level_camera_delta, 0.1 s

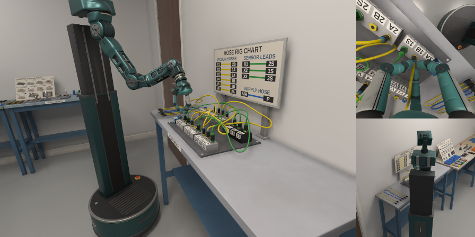R 18 252 936, 2 100 1, -49 0 87, 10, tips 0 -15 152, 11 6 151, -12 7 151. Base. Camera 1230, -2 30 95, 100 6 0

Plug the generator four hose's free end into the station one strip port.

R487476500500500495511t500497501i505503502m495503501 B500500500
